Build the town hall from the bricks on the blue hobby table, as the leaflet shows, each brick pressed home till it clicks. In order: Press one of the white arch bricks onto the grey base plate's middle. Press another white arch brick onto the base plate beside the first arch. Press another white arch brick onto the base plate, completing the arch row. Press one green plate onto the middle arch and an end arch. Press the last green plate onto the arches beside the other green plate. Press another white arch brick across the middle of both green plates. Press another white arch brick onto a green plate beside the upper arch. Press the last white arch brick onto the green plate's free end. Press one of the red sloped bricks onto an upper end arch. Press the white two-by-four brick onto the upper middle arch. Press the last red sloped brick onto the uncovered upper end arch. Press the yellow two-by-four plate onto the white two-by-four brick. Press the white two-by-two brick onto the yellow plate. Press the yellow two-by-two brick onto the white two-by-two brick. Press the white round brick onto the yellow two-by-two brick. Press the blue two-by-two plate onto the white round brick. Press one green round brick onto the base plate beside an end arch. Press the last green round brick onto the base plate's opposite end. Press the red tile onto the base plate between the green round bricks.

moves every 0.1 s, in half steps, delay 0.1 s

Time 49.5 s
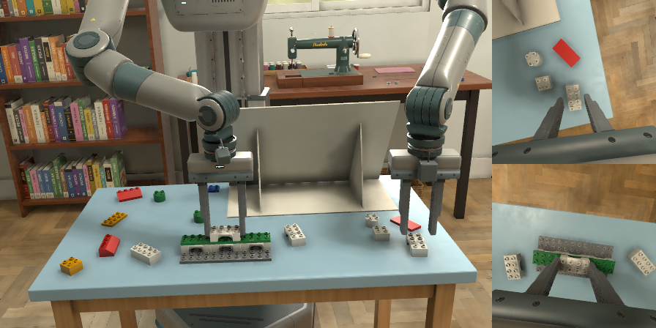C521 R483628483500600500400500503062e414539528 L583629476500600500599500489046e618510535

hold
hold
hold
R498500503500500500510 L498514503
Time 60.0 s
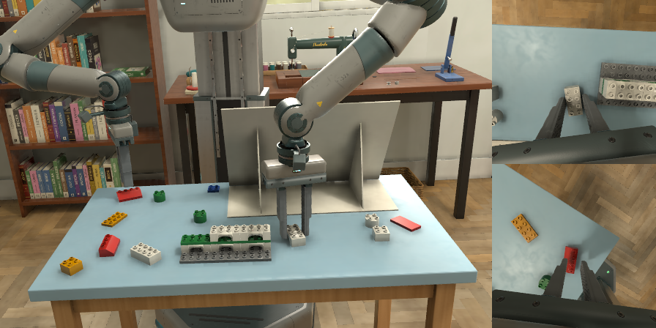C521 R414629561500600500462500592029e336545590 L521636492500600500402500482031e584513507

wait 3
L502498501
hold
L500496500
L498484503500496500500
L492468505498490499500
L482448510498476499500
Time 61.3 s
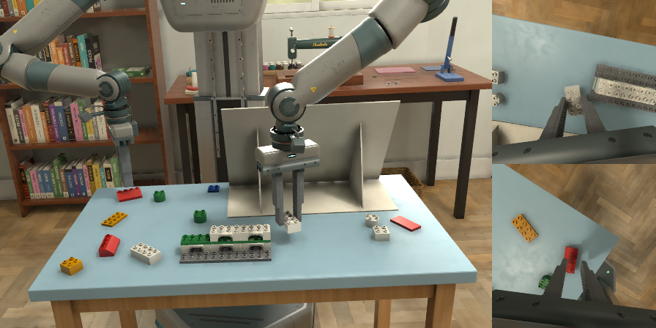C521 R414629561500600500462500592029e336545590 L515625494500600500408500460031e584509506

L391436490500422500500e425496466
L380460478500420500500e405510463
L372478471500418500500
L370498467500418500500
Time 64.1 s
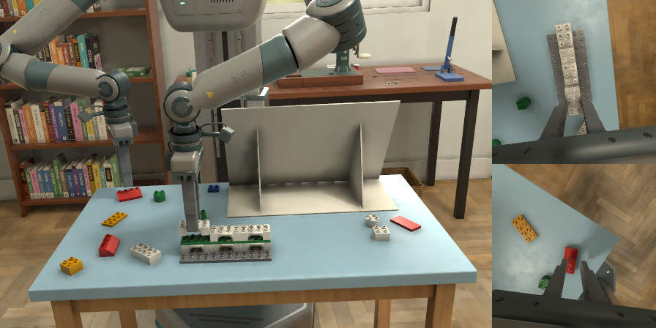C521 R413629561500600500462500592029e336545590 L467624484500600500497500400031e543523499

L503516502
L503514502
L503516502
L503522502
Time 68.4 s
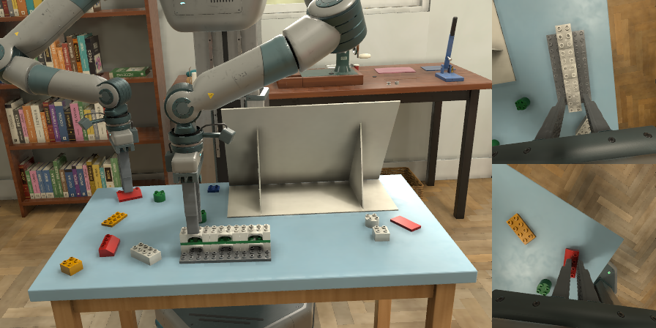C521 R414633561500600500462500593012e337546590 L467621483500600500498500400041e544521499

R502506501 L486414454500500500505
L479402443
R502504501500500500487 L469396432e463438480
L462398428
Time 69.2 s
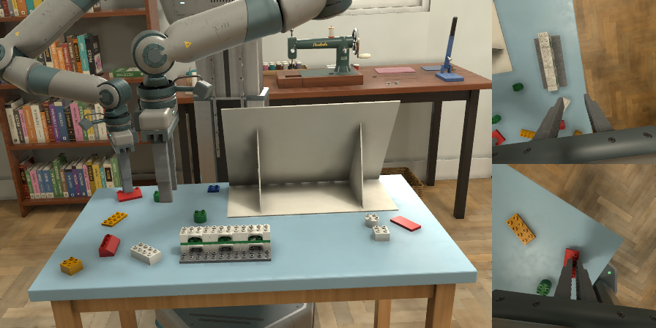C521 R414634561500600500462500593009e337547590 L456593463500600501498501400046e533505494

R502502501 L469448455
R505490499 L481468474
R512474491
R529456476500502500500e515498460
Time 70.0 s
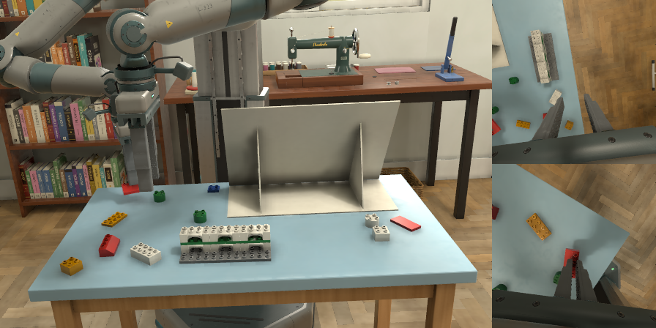C521 R423623552501600500466500594009e343548579 L452586457500600500498500400046e527502493

R596432408499516502500
R599438403499516502500
R603448401500516500500
R604460399500516500500e608504400
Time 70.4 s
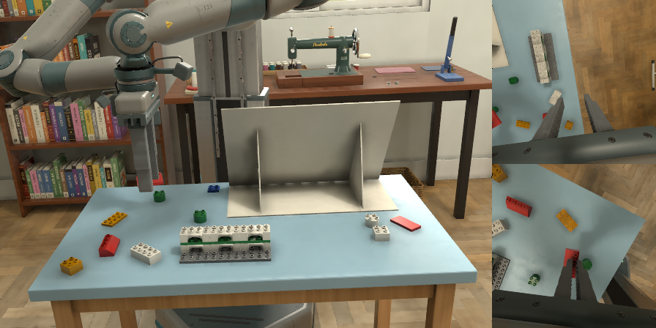C521 R437614537500600500474500597009e357550563 L452586457500600500498500400046e527502493

R606470399500516500500e609500405
R607482397498516499500e614498413
R609488398498516499500
R611498399498516499500
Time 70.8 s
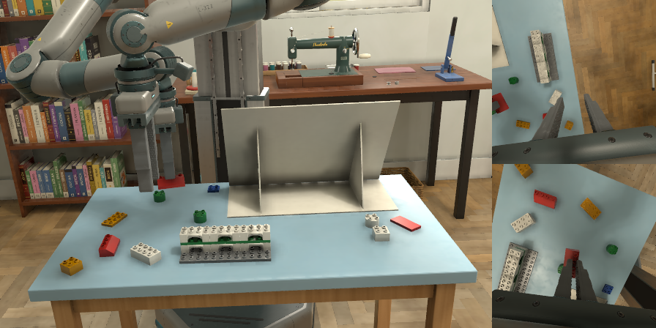C521 R454610520500600501483499599009e375551548 L452586457500600500498500400046e527502493

R612504402498516499500
R613510403497516501500
R615514404497516501500
R618518410497516501500
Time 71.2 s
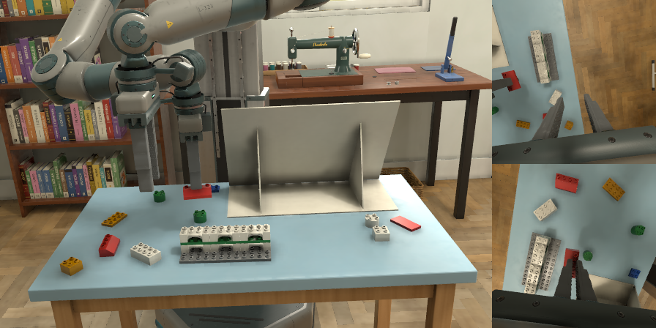C521 R471612505500600501492499600009e395550539 L452586457500600500498500400046e527502493

R619522413498516499500
R617524419497516498500
R611524425496514500500
R594522438496510500500
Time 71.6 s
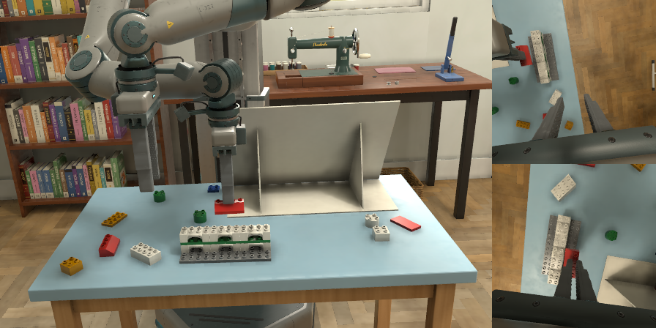C521 R490615491500600501500499600009e417547534 L452586457500600500498500400046e527502493

R572518455
R543512472
R520506486498502499500 L499498502
hold
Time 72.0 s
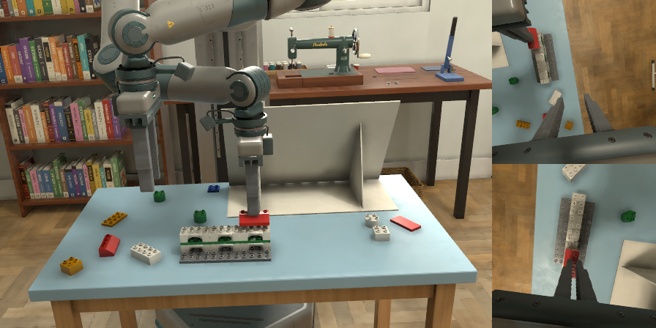C521 R499618485500600500503500600009e429545532 L452586457500600500498500400046e527502493

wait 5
R498498503 L498498503
hold
R498496503
L498498503
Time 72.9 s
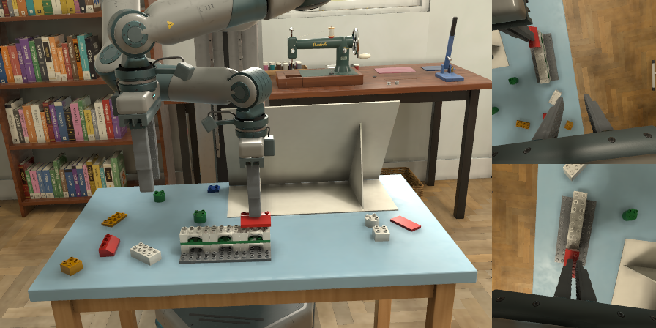C521 R499618485500600500503500600009e429545532 L452586456500600500498500400046e527502493

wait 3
R497502501
R495508501
R495512501
R496514502
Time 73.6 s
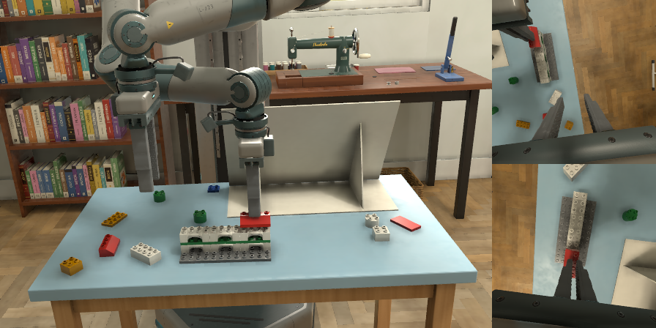C521 R499619485500600500503500600009e429545533 L452587457500600500498500400046e527502493

R499518502
R499522502
R498524503
R498528503
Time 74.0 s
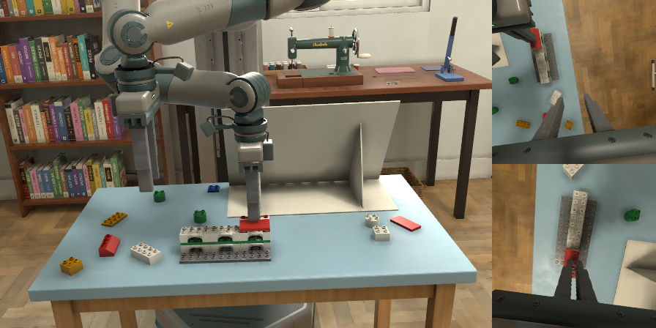C521 R499620485500600500503500600009e429546533 L452586457500600500498500400046e527502493

R499530502503500499500
R499522502505500499500
R499512502503500499500
R498502503
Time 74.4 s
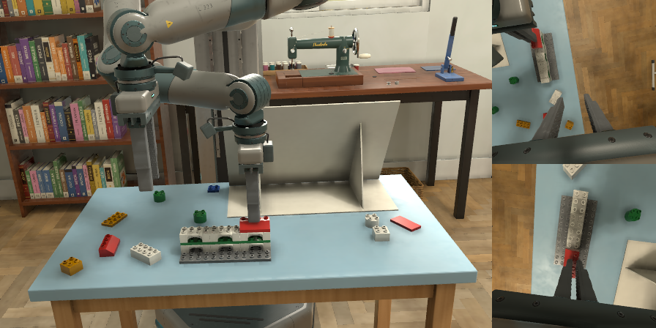C521 R499621485500600501503499600009e430545533 L452586457500600500498500400046e527502494

R498500503
hold
hold
hold
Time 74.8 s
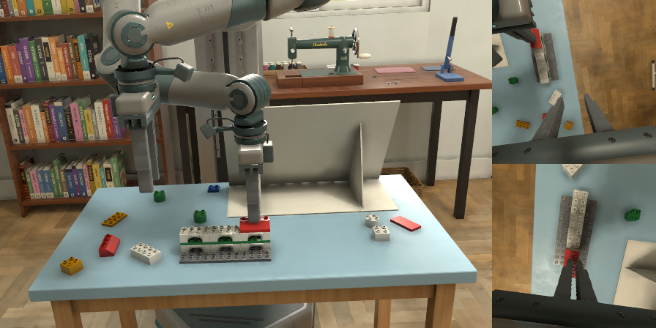C521 R499621485500600501503499600009e429546533 L452587456500600500498500400046e527502493

hold
hold
R498498503
R499498502500500500510
hold
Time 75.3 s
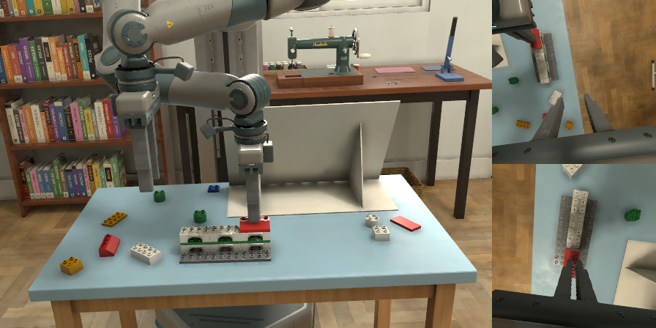C521 R499621485500600501503499600018e429546533 L452586456500600500498500400046e527502493

R499498502
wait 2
R499496502
R498494503
R494484506
R486476512
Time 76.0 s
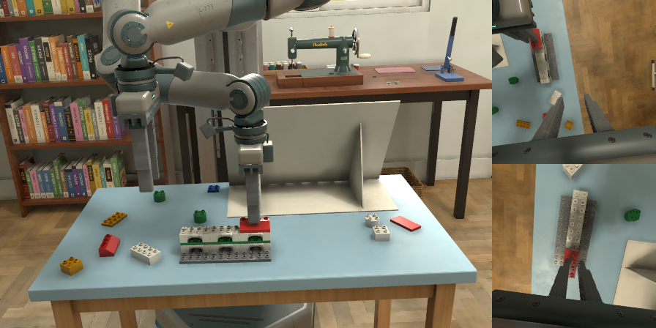C521 R499621485500600501503499600019e429546533 L452586457500600500498500400046e527502493

R466466529
R444460546500498500527
R419454563500486500500
R402450576500472500500
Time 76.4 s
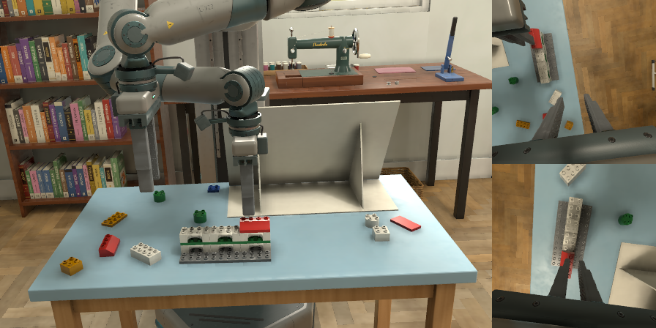C521 R494616489500600501503499600045e418547533 L452587456500600500498500400046e527502493

R391450583500454500500
R383452584500440500500
R377460582502432501500
R374466580502428501500e356468520 L498500503500502500500
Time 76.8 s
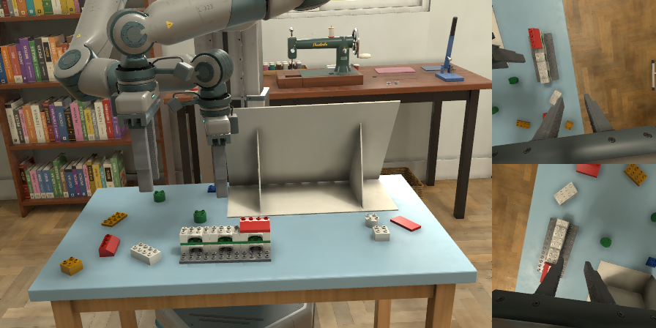C521 R477608501500600499479501598046e396547536 L452586457500600500498500400046e527502493

R370474578502426501500 L493514512500510500500
R369478577502426501500 L483534520500518500500
R370482578502426501500 L472560534498530499500e468534511
R372482579502428501500 L465580546498540499500e461544514
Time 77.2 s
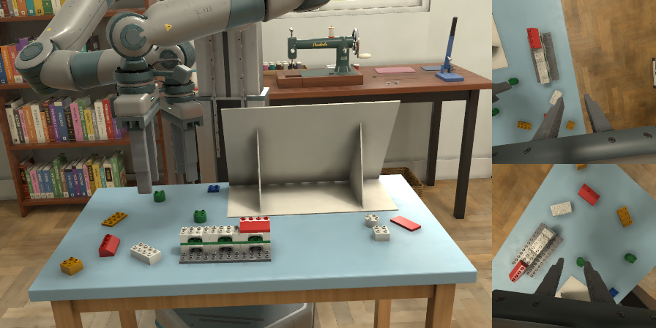C521 R457604513500600499443501582046e374541541 L450590458500600500492500400046e525504494

R378482578502432501500 L463596561498548499500e459552517
R385482577502438501500 L463602571500552500500
R405484564502456501500 L466606575500554500500
R428488550 L472608572499554502500
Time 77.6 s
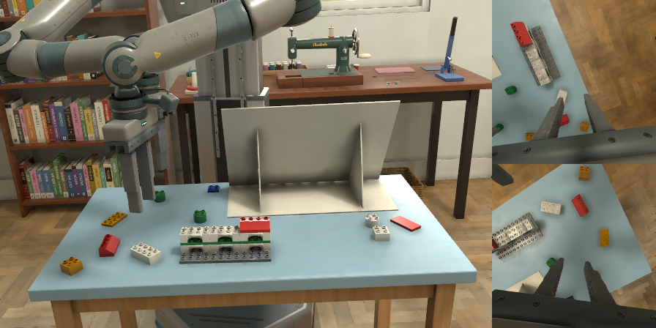C521 R438602524500600499417501556046e355535551 L444604467501600500467500406046e520512497

R457492532 L477610568499554502500
L483604558499550502500
L486588546500538500500
L490568531500524500500e472542523
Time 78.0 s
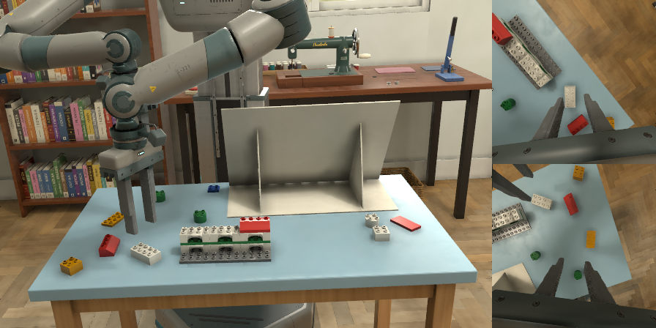C521 R430601529500600500414500550046e349533555 L440622477500600500442500419046e515523501

L496542518e482524515
Le489510507
L501506505
hold
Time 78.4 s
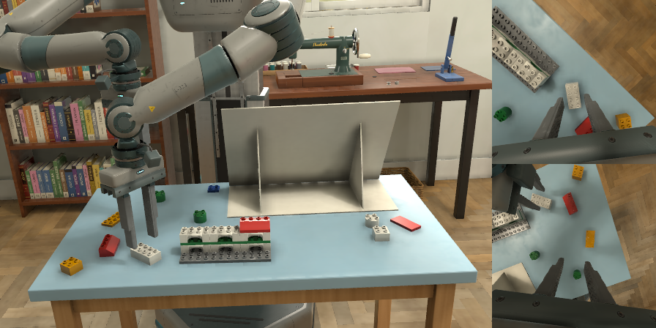C521 R430601530500600500414500551046e349533555 L439629480500600500436500423046e513525503

hold
hold
R502498501
hold
R504498500 L504496500
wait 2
L503498502
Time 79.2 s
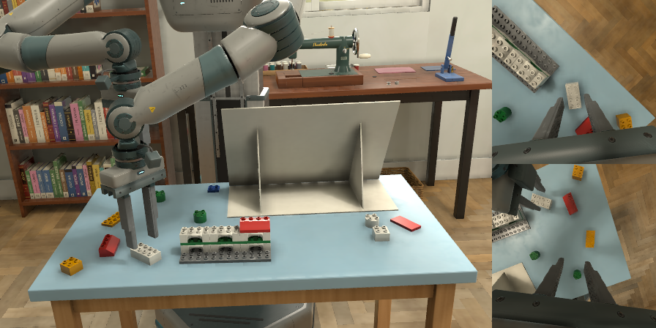C521 R430601529500600500414500551046e350533554 L440629480500600500436500423046e514525503

hold
hold
L503516502
L504532500500502500500
L504542500
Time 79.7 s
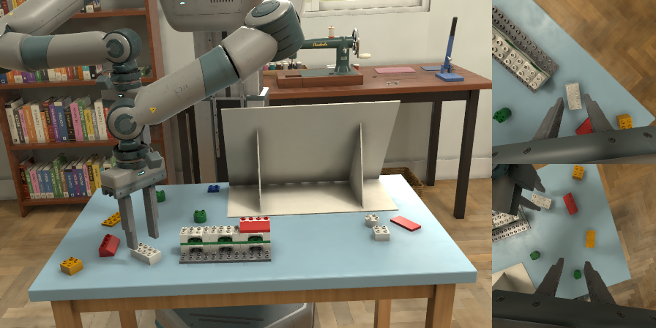C521 R430601529500600500414500551046e350533554 L440631480500600500436500423046e513527503

L504538500
hold
hold
L502502501
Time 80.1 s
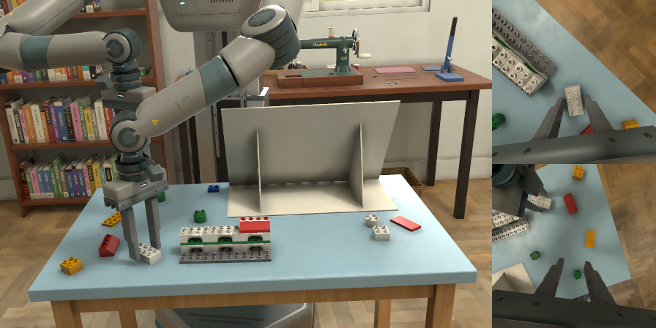C521 R430601529500600500414500551046e350533554 L440636480501600500435500424046e512530505

L502500501499500502460
L502500501499500502460
L502498501500500500465
hold
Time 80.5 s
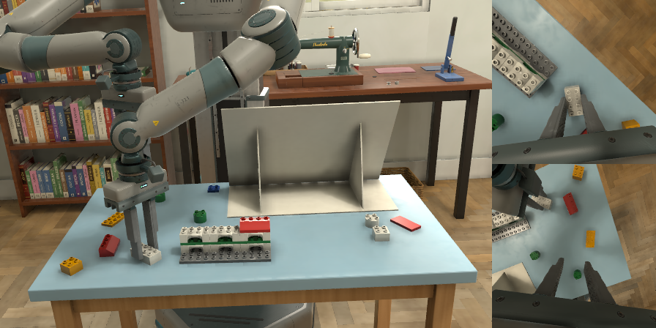C521 R430601529500600500414500551046e350533554 L440636480500600500435500424031e512530505

hold
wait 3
L503494502
L506472501499496502500
L512442503499488502500
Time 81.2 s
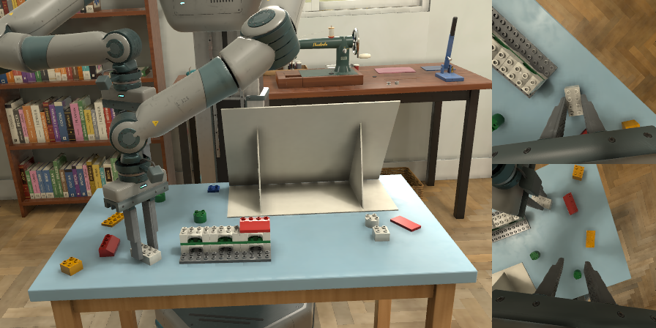C521 R430601529500600500414500551046e350533554 L440636480500600500435500424031e512529505

L531410503500474500500e553450467
L553392505502462501500e576436460
L579394508502452501500e597436461
L600410509502448501500
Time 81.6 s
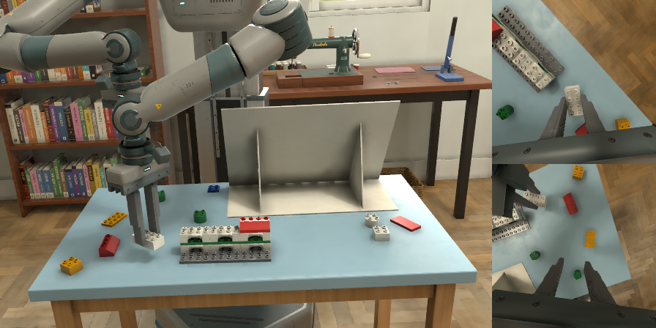C521 R430601529500600500414500551046e350533554 L445623480500600499446499416031e524520499

L621438513503446499500
L635466512503446499500
L641490515503446499500
L636506515501448498500e625500513
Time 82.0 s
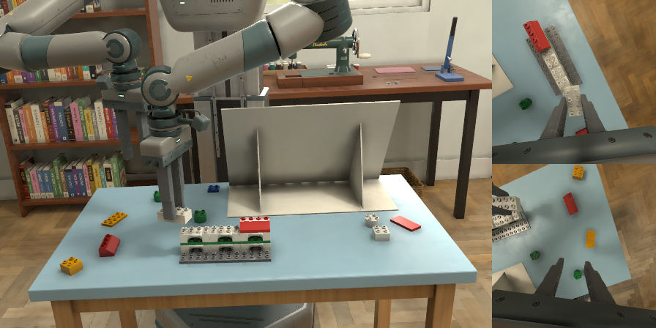C521 R430601529500600500414500551046e350533554 L463614481500600500473500404031e545516497

L615512514501458498500e601502515
L589512512501470498500e576500514
L554508507
L527504505
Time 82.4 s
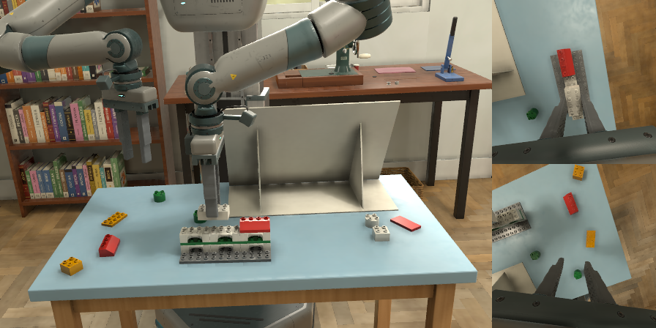C521 R431601529500600500414500551046e350533554 L481615483500600500495500400031e559516499

hold
hold
hold
L502506501
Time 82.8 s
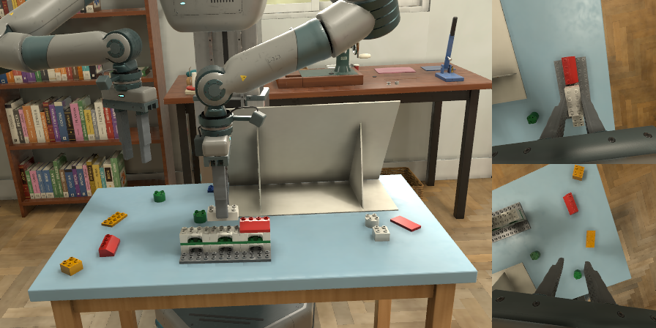C521 R431601529500600500414500551046e350533554 L483616483500600500497500400031e560516499

L504516500
L503522502
L502524501
L502520501
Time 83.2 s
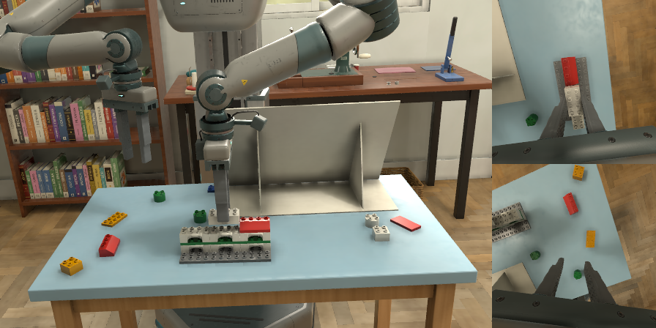C521 R431601529500600500414500551046e350533554 L483619483500600500497500400031e559518500

L502518501
L503516502
L502516501
L502518501
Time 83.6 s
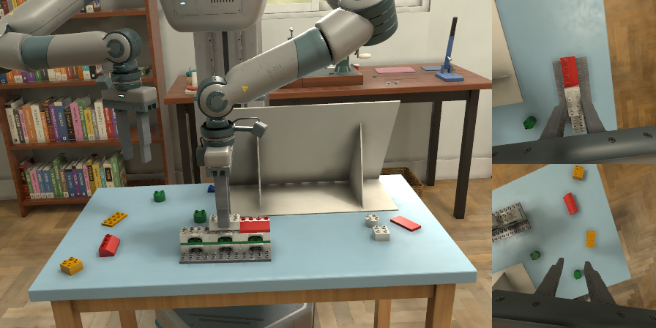C521 R431601529500600500414500551046e350533554 L483622483500600500497500400031e559520500

L502520501
L501522503
L501528503
hold
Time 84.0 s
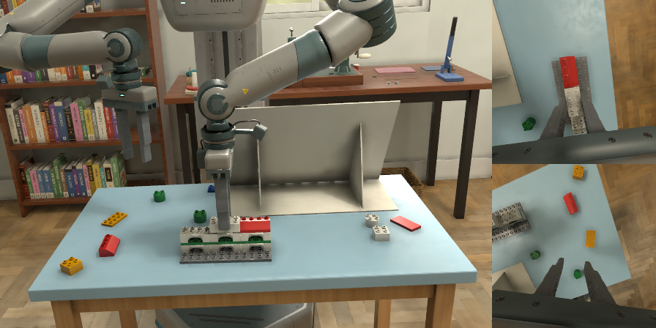C521 R431600530500600500414500551046e350533554 L483623483500600500496500400031e559521501

hold
L501510503
L501500503
L501498503
hold
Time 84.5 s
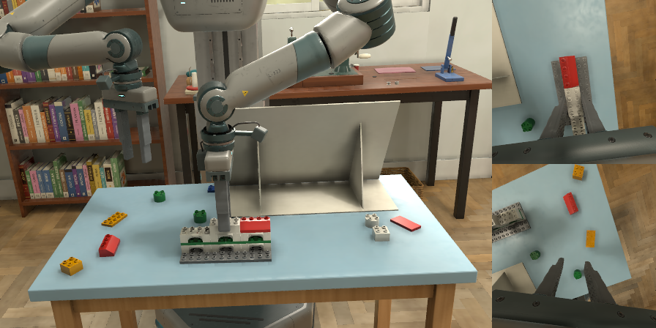C521 R431601529500600500414500551046e350533554 L483623483501600500497500400031e559521501

hold
L501498503
hold
hold
hold
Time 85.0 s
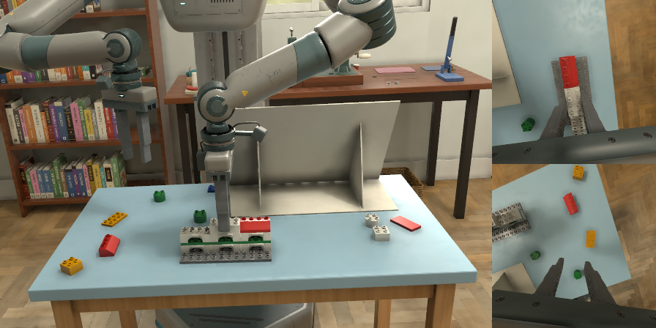C521 R431600529500600500414500551046e350533554 L483623483501600500497500400031e559521501

hold
hold
L499498502
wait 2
R496508484500492500484 L501498503499500502510
R490518463500484500500
R480532436500472500500 L501498503
R472544415500464500500e502482485 L501494503
R462554402500458500500 L501480503
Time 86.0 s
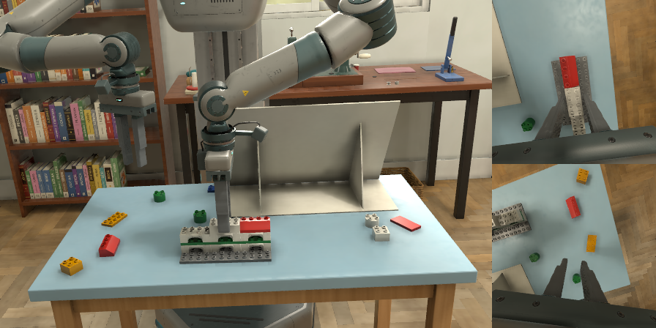C521 R429604523500600500409500542030e350532553 L483623483500600500497500400041e559521501

R456562396498454499500 L503462502
R453568396498452499500 L518454502
R454574402498452499500 L541454502500500500505e539466498
R460578408497456501500 L575464504
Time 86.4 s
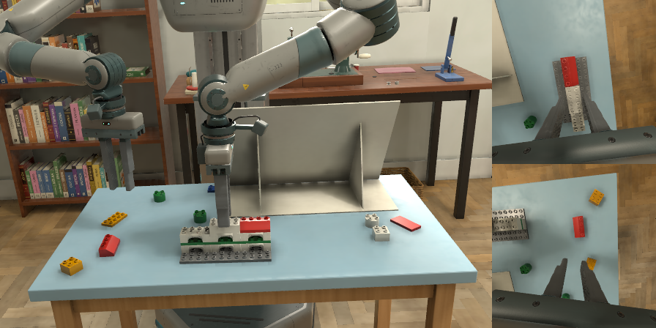C521 R422614507500600501402500519030e352530550 L484618483500600500497500400041e562517500

R468578415497462501500 L605470505
R477568430497474501500 L630478506
R485554448 L641484507500502500500
R492532471 L647490505e616470548
